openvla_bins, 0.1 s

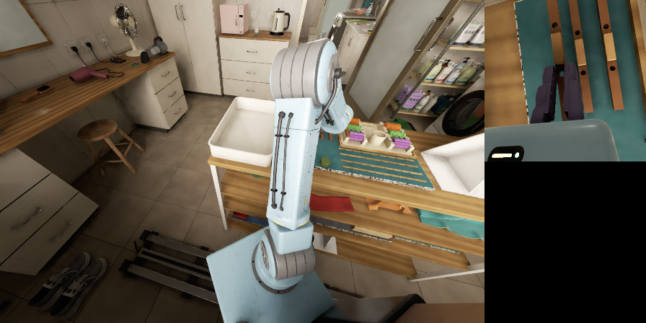R 353 -169 731, 20 -13 97, 97 19 -17, 10. Base. Camera 493, 0 -66 -75

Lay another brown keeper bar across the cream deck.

144 128 121 128 128 128 0 128 128 128
